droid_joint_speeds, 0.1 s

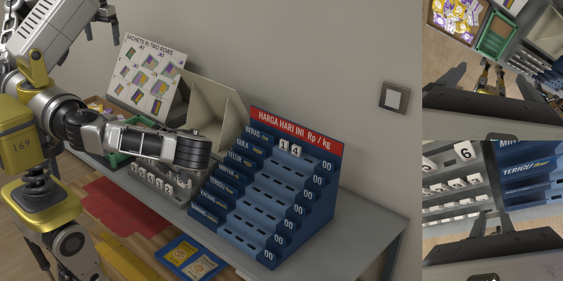R joints 93 69 -122 140 42 -66 84, 344 -235 133, 40 1 -91, 1 -100 0, 29. L joints 133 45 -101 93 -59 108 -112, 403 221 469, 0 0 -100, 30 -95 0, 110. Torso joints 477. Base. Camera -445 -1208 1043, 59 61 -53, 71 -70 -2

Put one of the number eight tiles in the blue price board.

[0.36, 0.45, 0.17, -0.42, 0.74, 0.21, -1.06, 0.83, 0.00, 0.00, 0.00, 0.00, 0.00, 0.00, 0.00, 0.00, 0.000, 0.000, 0.000, 0.00]
